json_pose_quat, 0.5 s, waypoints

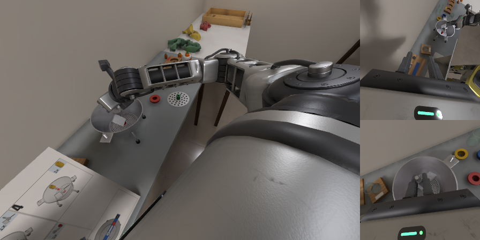R 521 -128 167, 70 16 -70, 23 -97 0, 13. L 417 382 423, 46 -58 -67, -79 -62 0, 40. Base. Head -46 52. Camera 92 -54 514, 43 -44 -79, -72 -70 0
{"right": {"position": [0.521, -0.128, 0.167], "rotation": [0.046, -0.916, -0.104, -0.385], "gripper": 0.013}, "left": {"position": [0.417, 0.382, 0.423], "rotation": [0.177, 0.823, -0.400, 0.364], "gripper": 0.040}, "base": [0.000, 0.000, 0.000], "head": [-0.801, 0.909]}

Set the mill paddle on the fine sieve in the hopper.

{"right": {"position": [0.521, -0.128, 0.161], "gripper": 0.007}, "left": {"position": [0.417, 0.383, 0.423]}, "head": [-0.799, 0.908]}
